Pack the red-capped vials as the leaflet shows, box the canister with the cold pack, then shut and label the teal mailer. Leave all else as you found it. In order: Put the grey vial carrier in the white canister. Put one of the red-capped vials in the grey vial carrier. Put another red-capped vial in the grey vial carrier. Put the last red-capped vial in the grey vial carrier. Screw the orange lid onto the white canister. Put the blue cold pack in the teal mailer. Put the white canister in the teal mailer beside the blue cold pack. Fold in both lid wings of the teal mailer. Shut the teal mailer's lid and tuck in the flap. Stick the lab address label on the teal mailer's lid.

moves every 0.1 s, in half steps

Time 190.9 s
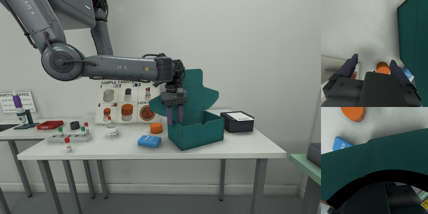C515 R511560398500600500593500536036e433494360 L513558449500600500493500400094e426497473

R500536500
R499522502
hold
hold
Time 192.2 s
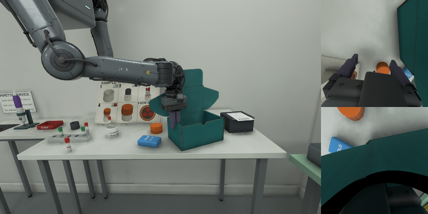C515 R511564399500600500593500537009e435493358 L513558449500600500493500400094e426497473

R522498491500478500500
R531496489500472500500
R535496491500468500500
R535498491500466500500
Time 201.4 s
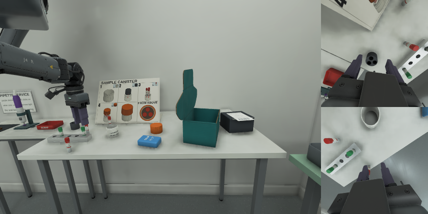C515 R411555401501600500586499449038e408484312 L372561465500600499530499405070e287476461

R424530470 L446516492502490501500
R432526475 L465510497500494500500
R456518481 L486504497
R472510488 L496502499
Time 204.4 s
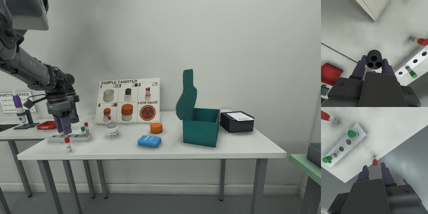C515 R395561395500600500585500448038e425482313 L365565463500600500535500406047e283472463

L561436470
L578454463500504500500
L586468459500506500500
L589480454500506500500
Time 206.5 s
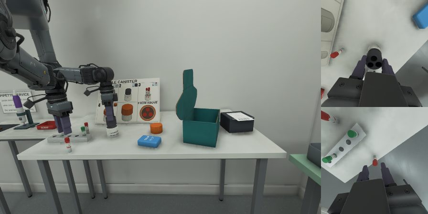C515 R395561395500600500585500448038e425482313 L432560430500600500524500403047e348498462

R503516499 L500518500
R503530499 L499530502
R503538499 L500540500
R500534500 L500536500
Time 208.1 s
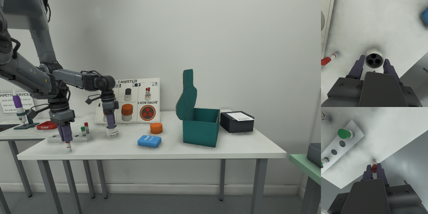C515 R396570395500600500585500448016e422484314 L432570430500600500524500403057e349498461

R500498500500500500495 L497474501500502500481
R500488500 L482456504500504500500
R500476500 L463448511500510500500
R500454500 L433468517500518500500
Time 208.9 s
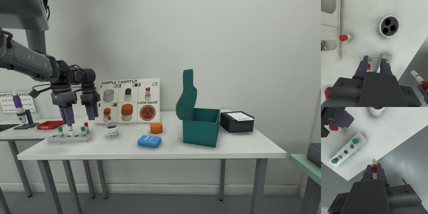C515 R400552398500600500585500448016e421482311 L407560437501600500501500400038e325495473

R566490560 L421504522500520500500
R574506563 L442502516500516500500
R578508564 L465500509500510500500
R579506565 L486500504
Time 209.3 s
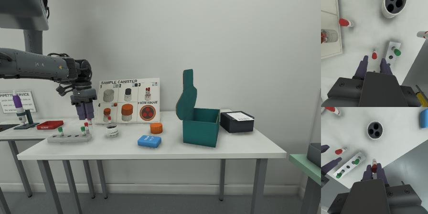C515 R415552411499600500585501448016e405489322 L394561440501600500488500401038e313491479

R576506564
R567508558
R557510551
R537514534
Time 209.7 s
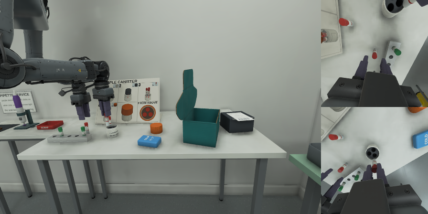C515 R429554424500600500585500448016e402495338 L394561440501600500488500401038e313491479

R520514517
R509508505
R502504501
hold
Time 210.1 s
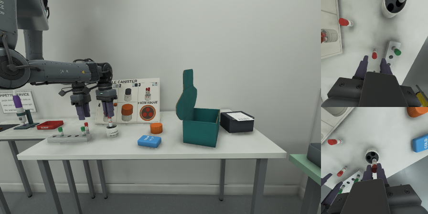C515 R432556427500600500585500448016e403496341 L394561440501600500488500401038e313491479

hold
R498506499 L504508499
R497514497 L509518499
R497522497 L509530499
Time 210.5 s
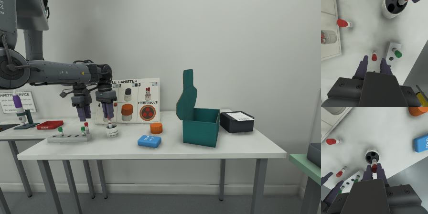C515 R432558426500600500585500448016e403496341 L395563440501600500488500401038e314491478

R498528499 L504538499
R499534502 L502534501
R500540500 L500524500500500500475
R500536500 L501512498
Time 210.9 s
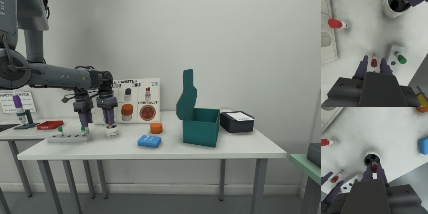C515 R432565426500600500585500448016e402496342 L395570440501600500488500401038e315492477

R500526500500500500510
R500512500500500500509 L500500500
hold
R500500500
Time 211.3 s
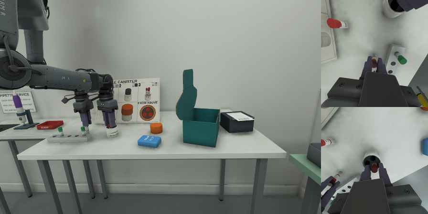C515 R432568426500600500585500448026e402496342 L395570440501600500488500401017e316492477

R500498500 L500498500
R500488500 L500488500
R502476501500498500540 L500474500500500500495
R518462504500494500540 L498454499
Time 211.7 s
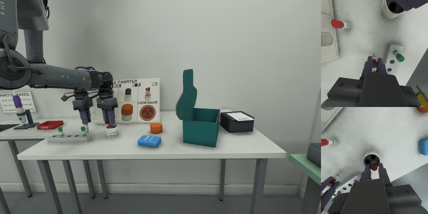C515 R432565426500600500586500449025e402496342 L395566440501600500488500401016e315492477

R538452506500490500540 L502434501
R564458511500482500540 L522424499500492500500
R586472514500476500540 L544428494499480502500
R598482516500472500540 L570454486499470502500
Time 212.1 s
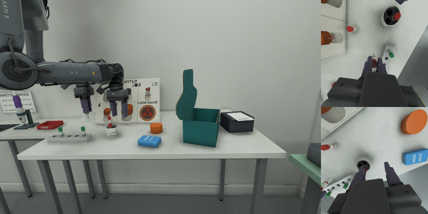C515 R447557429499600500593501462064e402497349 L402551439500600499499499400016e317493476

R599490514500472500529 L591482482502462501500
R599496514501472498500 L597494482502458501500
R599502514499472497500 L597496482500458500500
R596512516498472499500 L595498481500460500500
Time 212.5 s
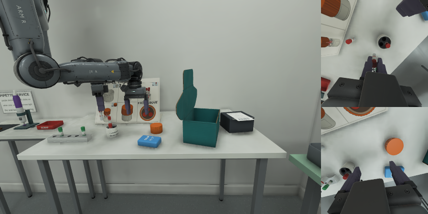C515 R469557432500600500599500483086e410498362 L423549435499600500530500405016e336498469

R594520515500474500500 L591500482500462500500
R584526514501476498500 L568512487500470500500
R568530510501478498500 L541526491501480498500
R544526507500484500500 L516530497
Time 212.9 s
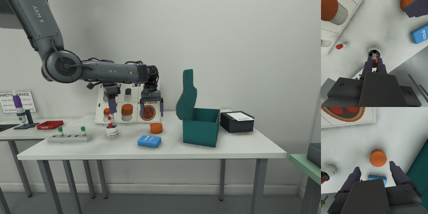C515 R486562435500600500600500501086e423496371 L436553432499600500548501412016e351498463

R528516505500492500500 L503526499498498499500
R512506502501496498500 L497516501
hold
L500500500
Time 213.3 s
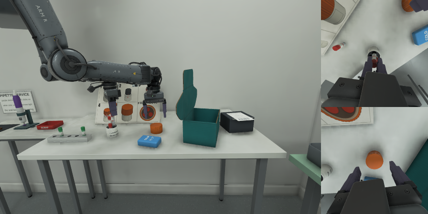C515 R489564436500600500600500504086e426495372 L436556432500600499548500412016e351498462

R500500500
hold
hold
L500508500
L501516503
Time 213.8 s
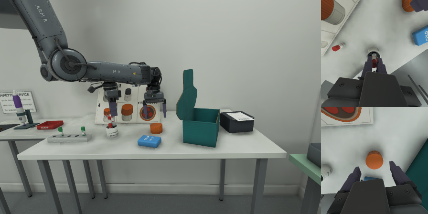C515 R489564436500600500600500504086e426495372 L436557432500600500548500412016e351498462

L501522503
L500526500
L500534500
L500540500
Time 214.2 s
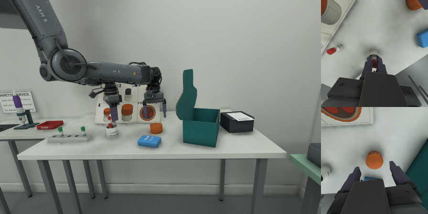C515 R489564435500600500600500504086e426495372 L436564433499600500548500412016e351498460

L500536500
L500526500500500500510
L500512500500500500509
hold
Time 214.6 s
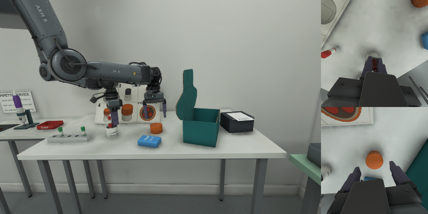C515 R489564436500600500600500504086e426495372 L436568433499600500548500412022e351498459

L500500500
L500498500
L500488500
L499476504500502500513
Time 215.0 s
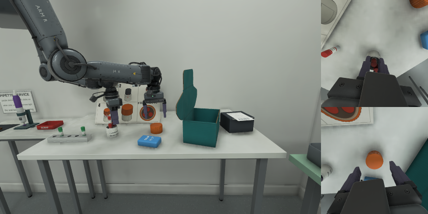C515 R489564435500600500600500504086e426495372 L436566433499600499548500412025e351498459

L490468518500514500500
L478466533500530500500
L462478557500548500500
L452494574500564500500
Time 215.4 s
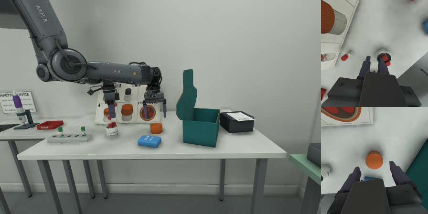C515 R489564435500600500600500504086e426495372 L432561440500600499528500404025e344498463

L447500583501572498500
L447502581501570498500
L453502571502562501500
L464500557502550501500
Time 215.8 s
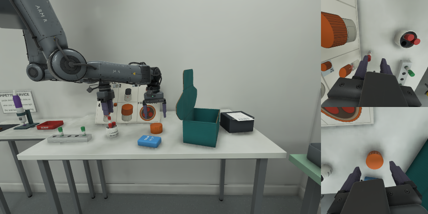C515 R488564436500600500600500504086e426495372 L419561459500600500472500404038e330497465

L476500540500536500500
L483500524500522500500
L492500510
hold
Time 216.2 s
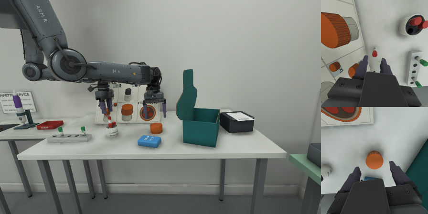C515 R489564436500600500600500504086e426495372 L416561463501600500459500409038e326496463

hold
hold
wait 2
L500508500
L501518498
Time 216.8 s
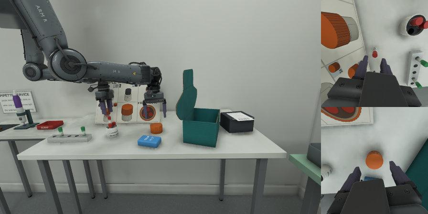C515 R489564436500600500600500504086e426495372 L416562463500600500459500409038e327496464

L503530499
L503538499
L500534500
L500524500
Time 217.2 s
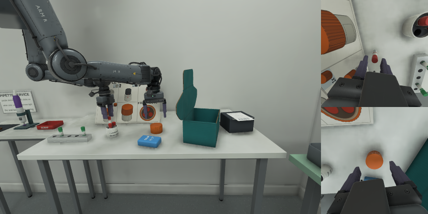C515 R489564436500600500600500504086e426495372 L416569463500600500459500409038e328497466

hold
L500502500
L500500500500502500475
hold
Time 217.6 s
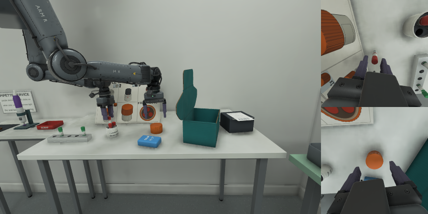C515 R489564435500600500600500504086e426495372 L416570463500600500458500409038e328497467

L500500500500500500500
hold
hold
hold
L500498500
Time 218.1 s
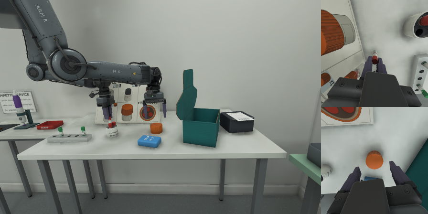C515 R489564436500600500600500504086e426495372 L416570463500600500458500409016e328497467

L500488500500500500495
L500474500
L500450500
L501430496
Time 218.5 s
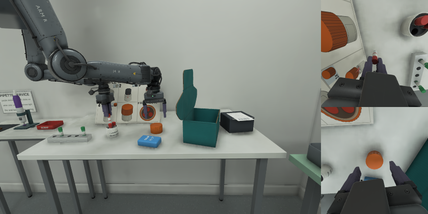C515 R489564436500600500600500504086e426495372 L416564463501600500458500409016e327496465

L508424477500502500500
L517432455499506502500
L526456431499508502500
L533482414502510501500
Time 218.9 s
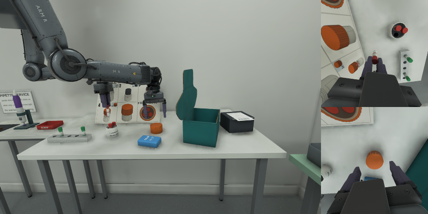C515 R489564436500600500600500504086e426495372 L420550454500600500455500411016e330497461

L534494406500510500500
L534500412498510499500
L526512431498508499500
L515526455500506500500
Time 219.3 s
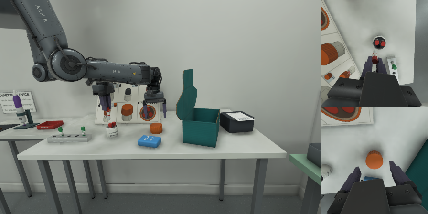C515 R489564435500600500600500504086e426495372 L427550436500600500449500414016e341498462

L508530477
L502526494
L500516500
hold
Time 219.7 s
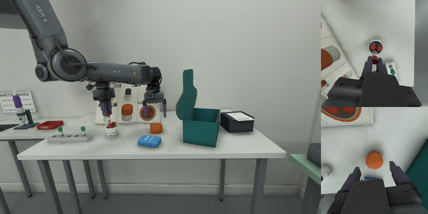C515 R489564435500600500600500504086e426495372 L428556433500600500448500415016e343498463

hold
hold
L498506499
L498516499
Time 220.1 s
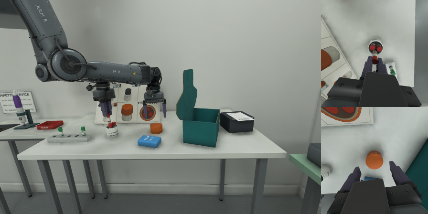C515 R489564436500600500600500504086e426495372 L428557432500600500448500415016e343498463

L498522499
L500526500
L501534498
L500540500
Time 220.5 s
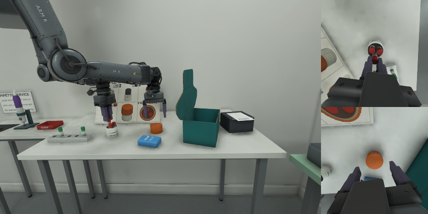C515 R489564436500600500600500504086e426495372 L428564432500600500448500415016e344498465

L500534500
L500524500500500500510
L500514500500500500509
hold
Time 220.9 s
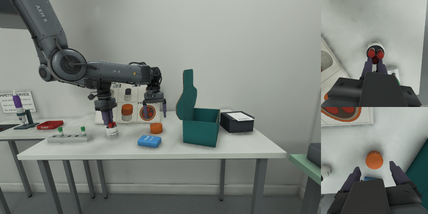C515 R489564436500600500600500504086e426495372 L428568432500600500448500415016e345498466

hold
hold
hold
L500498500
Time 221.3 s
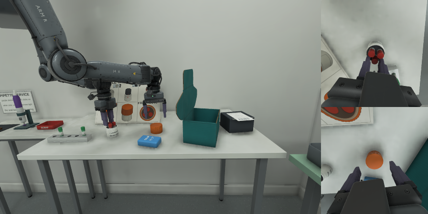C515 R489564436500600500600500504086e426495372 L428568432500600500448500415025e345498466

L500488500
L497476501500502500540
L488466511500516500540
L476464526500532500540
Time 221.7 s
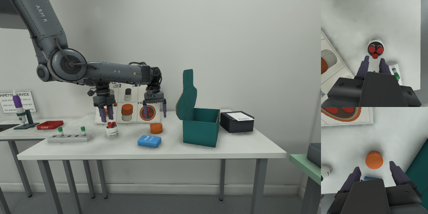C515 R489564435500600500600500504086e426495372 L427563433500600500443500418032e343498465

L460476543500550500540
L448490554500566500533
L443498557499572502500
L446498554500574500500
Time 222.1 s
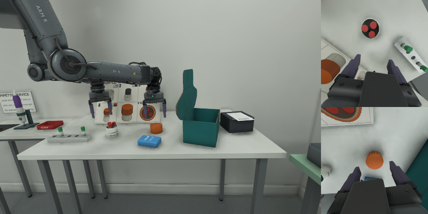C515 R488564436500600500600500504086e426495372 L416560444500600500413500452080e331497465

L457502545497572495500
L469504534495570490500
L487508514492570480500
L505510497489568475500e492488592
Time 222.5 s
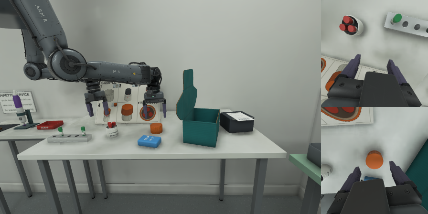C515 R489564435500600500600500504086e426495372 L409561451508600494400508505080e322495470

L514512490489564471500e501480616
L517512487487564468500e498472613
L514512484491564465500e496468594
L517512482494560462500e494470574
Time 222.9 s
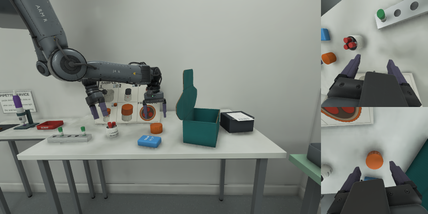C515 R489564436500600500600500504086e426495372 L412563448524595479419532550080e322489494

L518512483495558458500e492474556
L520510486498558455500e494478542
L518510485501556452500e495482532
L518510485505554449500e498486525
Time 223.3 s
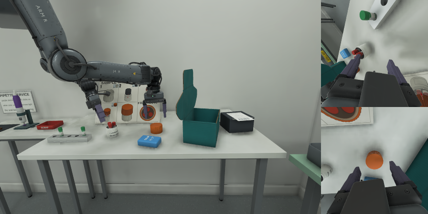C515 R489564436500600500600500504086e426495372 L416566444543582461469553579080e321485503

L517510487507552448500e501490517
L517508487510548446500
L515508486513546443500
L513508486515544442500
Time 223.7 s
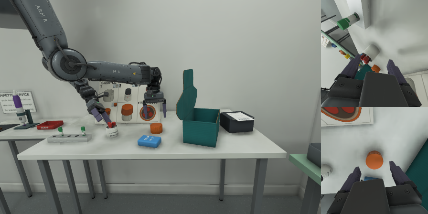C515 R489564435500600500600500504086e426495372 L420568441557564449523548585080e322483506

L515508488516540440500
L515508486517536438500
L515506486519532439500
L511504487519528443500
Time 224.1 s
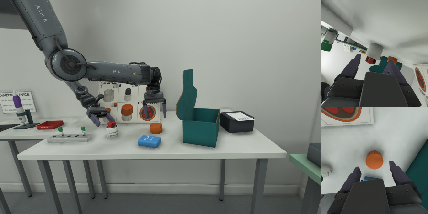C515 R489564436500600500600500504086e426495372 L422569439566546440557521579080e326485505

L509504492515520456500
L504502493510514472500e527504503
L503502497504506487500e521500507
hold
